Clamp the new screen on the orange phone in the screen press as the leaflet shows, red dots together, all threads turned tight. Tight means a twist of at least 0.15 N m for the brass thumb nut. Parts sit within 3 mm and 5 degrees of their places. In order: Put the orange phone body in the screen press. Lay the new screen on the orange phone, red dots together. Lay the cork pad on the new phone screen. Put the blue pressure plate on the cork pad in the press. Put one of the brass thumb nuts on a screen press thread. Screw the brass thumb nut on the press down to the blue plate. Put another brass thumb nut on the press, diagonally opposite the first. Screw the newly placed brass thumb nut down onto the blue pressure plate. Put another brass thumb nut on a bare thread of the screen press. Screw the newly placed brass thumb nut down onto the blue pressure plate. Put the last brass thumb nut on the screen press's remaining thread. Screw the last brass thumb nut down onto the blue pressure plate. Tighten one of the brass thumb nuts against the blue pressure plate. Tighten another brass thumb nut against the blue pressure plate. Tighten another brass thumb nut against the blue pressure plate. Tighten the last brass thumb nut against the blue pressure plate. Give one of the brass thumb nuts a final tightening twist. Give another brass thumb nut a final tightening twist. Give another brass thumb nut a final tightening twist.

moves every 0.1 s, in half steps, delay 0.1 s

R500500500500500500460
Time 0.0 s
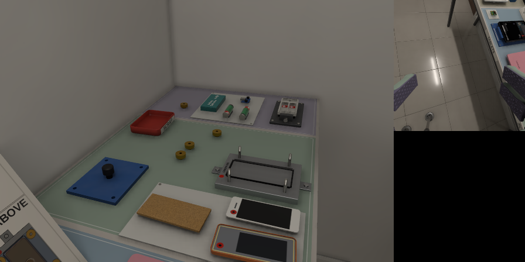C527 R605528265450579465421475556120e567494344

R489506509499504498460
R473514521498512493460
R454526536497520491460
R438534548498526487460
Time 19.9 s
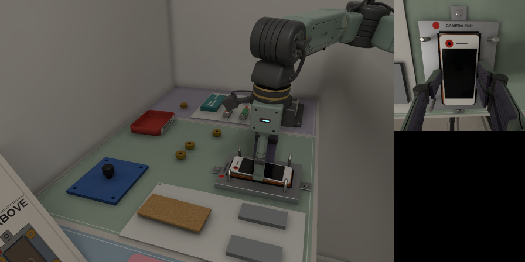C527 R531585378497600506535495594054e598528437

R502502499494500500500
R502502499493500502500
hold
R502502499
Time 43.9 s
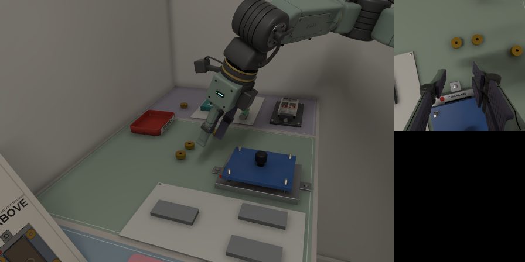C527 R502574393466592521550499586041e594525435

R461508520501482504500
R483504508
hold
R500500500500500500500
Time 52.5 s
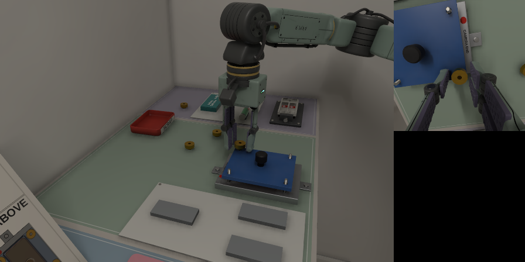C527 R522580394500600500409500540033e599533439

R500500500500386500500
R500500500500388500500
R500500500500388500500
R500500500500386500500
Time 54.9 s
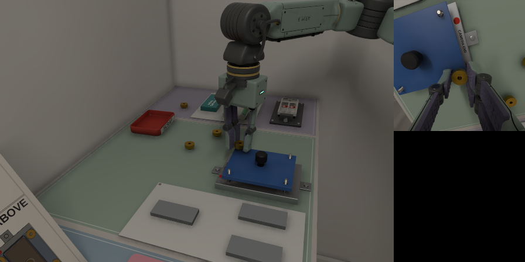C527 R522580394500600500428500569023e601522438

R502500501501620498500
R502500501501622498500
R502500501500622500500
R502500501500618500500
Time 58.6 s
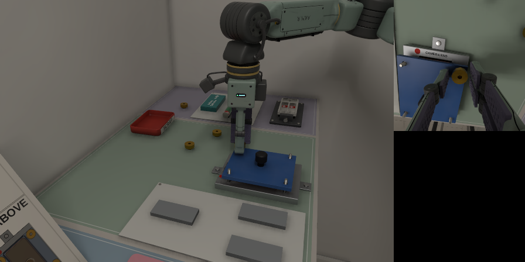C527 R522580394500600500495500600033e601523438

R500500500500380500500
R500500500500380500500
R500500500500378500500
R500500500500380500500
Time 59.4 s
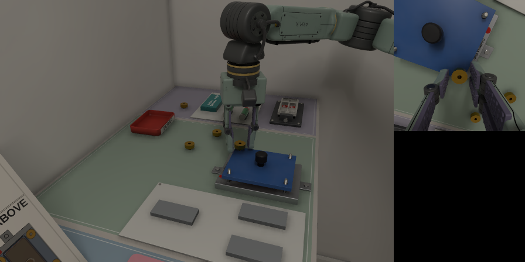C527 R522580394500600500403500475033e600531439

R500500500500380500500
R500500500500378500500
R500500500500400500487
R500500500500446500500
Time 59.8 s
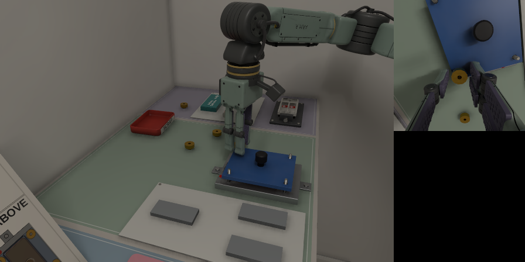C527 R522580394500600500446500416033e599533439

hold
hold
hold
hold
R500500500500522500496
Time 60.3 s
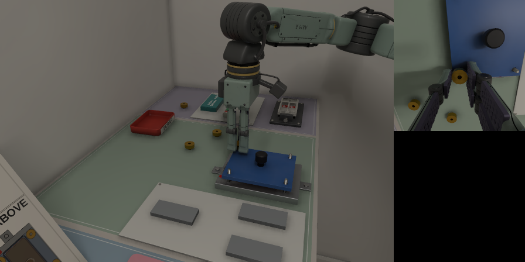C527 R522580394500600500459500409024e599533439

R500500500500570500500
R500500500500608500500
R500500500500622500500
R500500500500622500500e502494501
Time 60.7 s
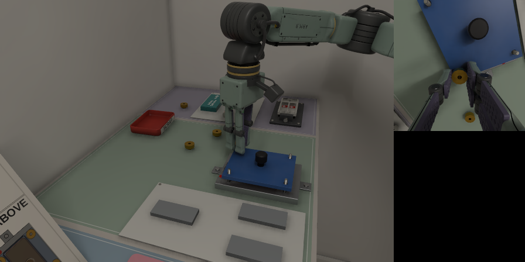C527 R522580394500600500424500435023e600532439

R500500500500622500500
R500500500500622500500
R500500500500622500500
R500500500500624500500
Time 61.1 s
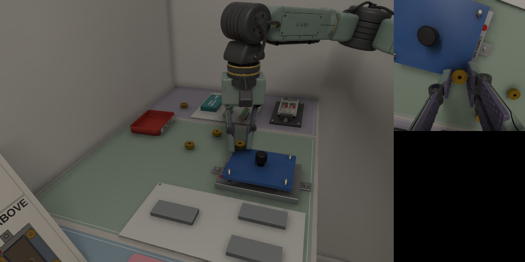C527 R522580394500600500402500518023e600530439

R500500500500622500500
R500500500500624500500
R500500500500622500500
R500500500500622500500
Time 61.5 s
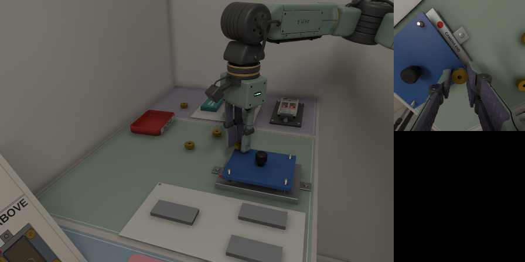C527 R522580394500600500464500593023e601525438

R500500500500624500500
R500500500500624500500
R500498500500622500500e501484496
R500498500498622499500
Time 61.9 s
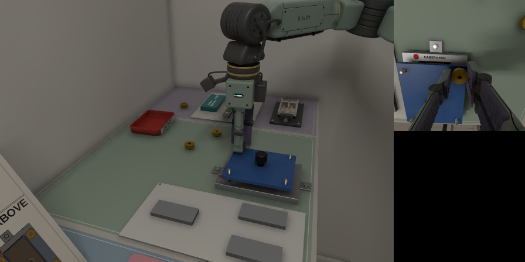C527 R522580394500600500541500591023e601521438

R500498500498620499500
R500498500500624500500
R500498500500622500500
R500498500501622498500
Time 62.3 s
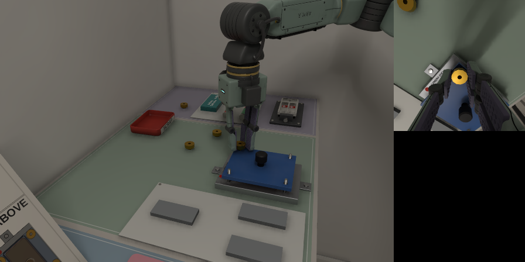C527 R522580394500600500599500513023e602515436

R500498500501622498500
R501498498500598500500
R501498498500550500500
R500498500500516500500
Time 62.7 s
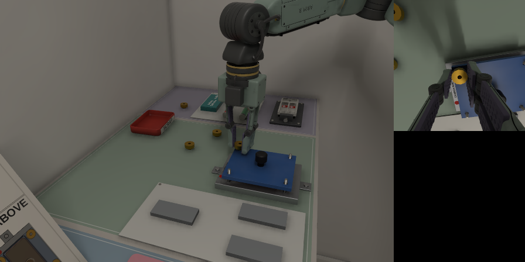C527 R522580394500600500580500441023e602510435

hold
hold
R500498500500500500510
hold
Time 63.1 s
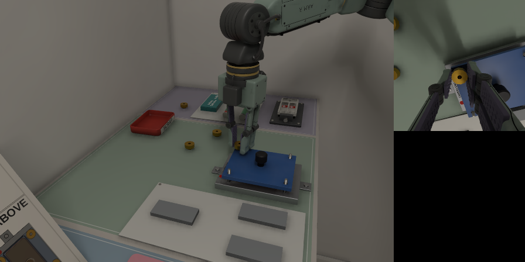C527 R522580394500600500579500439023e602510434

hold
hold
R500502500500476500500e500514506
R500502500500430500500
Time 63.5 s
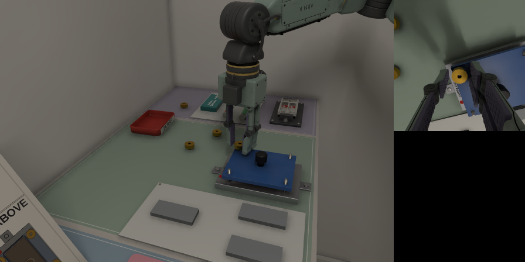C527 R522580394500600500579500438034e602510434

R500500500500394500500
R500500500500382500500
R500500500500378500500
R500500500500378500500
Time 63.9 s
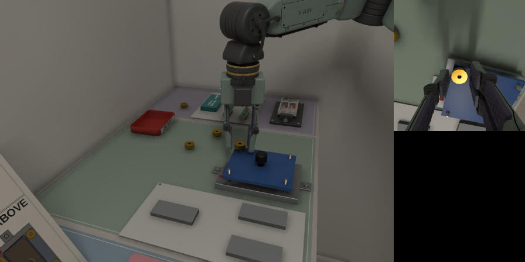C527 R522580394500600500600500501034e602515436

R500500500500378500500
R500500500500376500500
R501502498500378500500
R500500500500380500500e498528506
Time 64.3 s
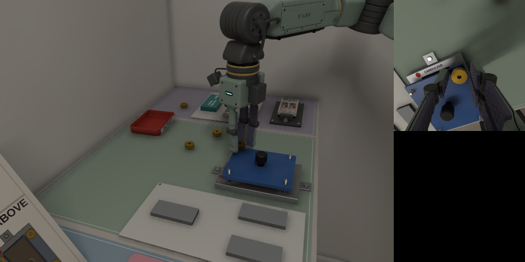C527 R522580394500600500552500585034e601521438

R500500500500378500500
R500500500500378500500
R500500500500376500500
R500500500500378500500
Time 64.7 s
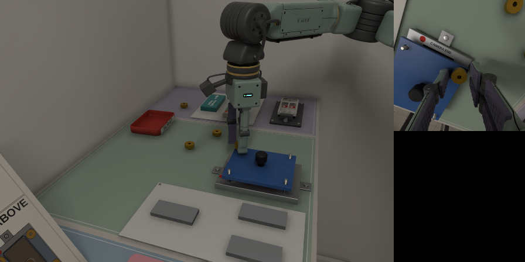C527 R522580394500600500477500597034e600525438

R500500500500378500500
R500500500500378500500
R500500500500378500500
R500500500500380500500
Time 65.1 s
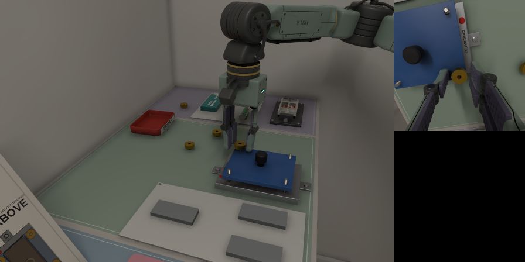C527 R522580394500600500409500541034e600528439

R500500500500376500500
R500500500500376500500
R500500500500378500500
R500500500500378500500
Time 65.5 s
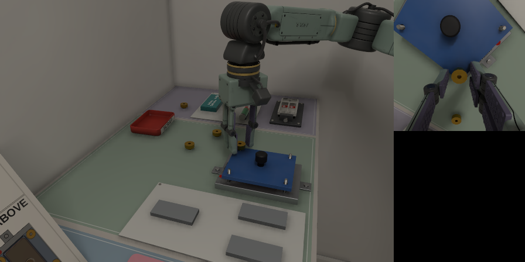C527 R522580394500600500411500455034e600531439

R500500500500400500487e494514498
R500500500500448500500
hold
hold
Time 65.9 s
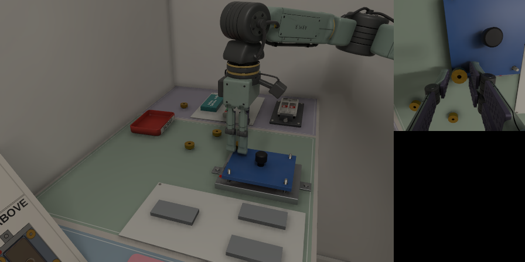C527 R522580394500600500459500409025e599534439

hold
hold
R500500500500522500496
R500500500500570500500
R500500500500608500500
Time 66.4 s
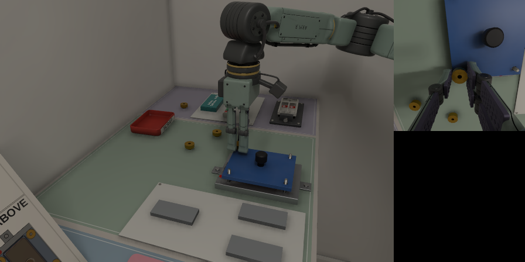C527 R522580394500600500454500411023e599533439

R500500500500622500500
R500500500500622500500
R500500500500622500500
R500500500501620498500e497492497
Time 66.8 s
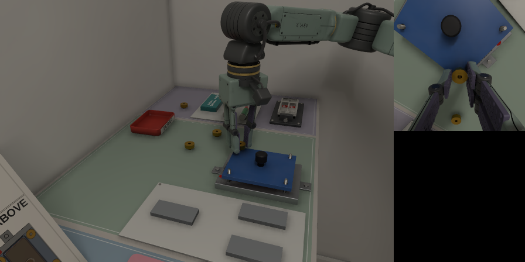C527 R522580394500600500403500475023e600531439

R500500500501624498500
R500500500500626500500
R500500500500626500500
R500500500500622500500
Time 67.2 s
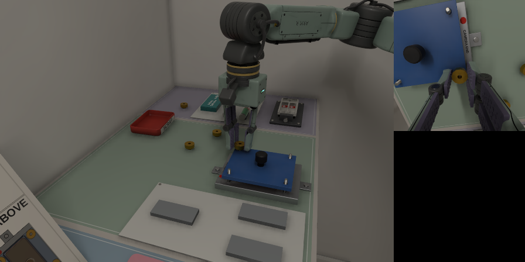C527 R522580394500600500420500560023e600528439

R500500500500620500500
R500500500500622500500
R500500500501624498500
R500500500501620498500e499482496
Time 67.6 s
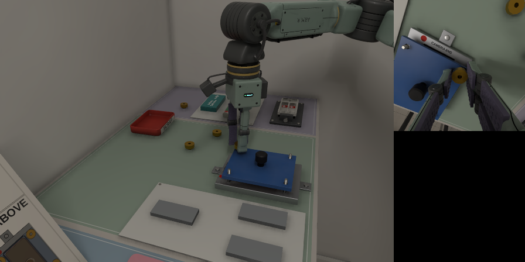C527 R522580394500600500508500600023e601523438

R500500500500624500500
R500500500502622501500
R500500500501620498500
R502500501501620498500e502478494
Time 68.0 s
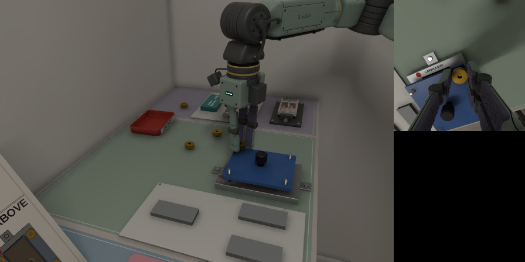C527 R522580394500600500583500555023e601518437

R502500501500622500500
R502500501500624500500
R500500500500622500500
R500500500501600498500
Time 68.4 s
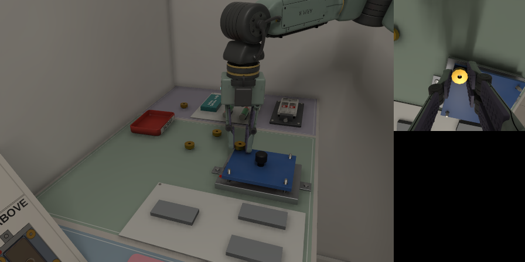C527 R522580394500600500598500480023e602514436

R501500498501552498500
R501500498500514500500
hold
hold
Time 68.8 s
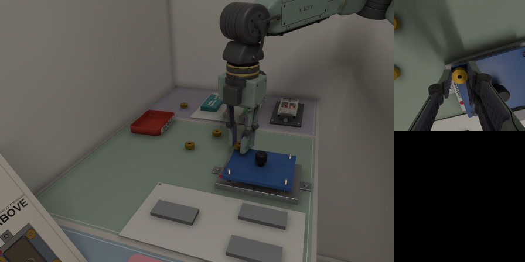C527 R522580394500600500579500439023e602510435

R500500500500500500510
hold
hold
hold
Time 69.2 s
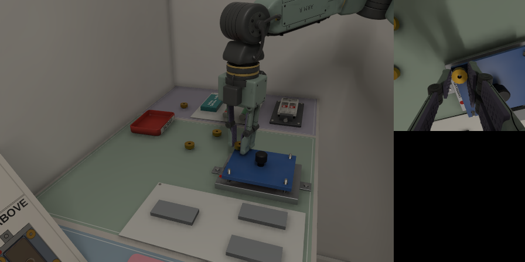C527 R522580394500600500579500438031e602510435

R500500500500478500500e501510504
R500500500500436500500
R500500500500402500500
R500500500500392500500
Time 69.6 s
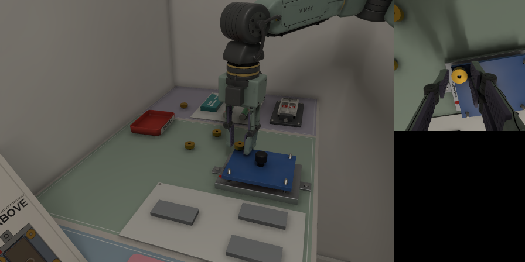C527 R522580394500600500594500466033e602514436

R500500500500390500500
R500500500500388500500
R500500500500388500500e496530507
R500500500500390500500
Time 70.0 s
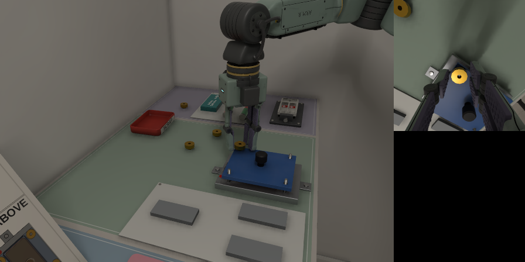C527 R522580394500600500589500546033e601519437

R500500500500390500500
R500500500500386500500
R500500500500386500500
R500500500500386500500
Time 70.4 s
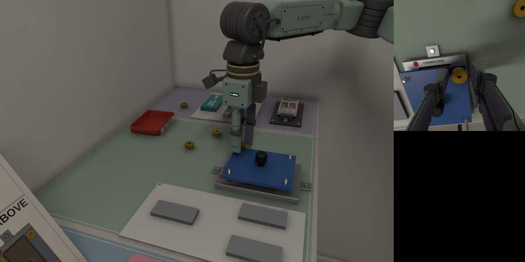C527 R522580394500600500538500593033e601523438

R500500500500388500500
R500500500500388500500
R500500500500388500500
R500500500500388500500
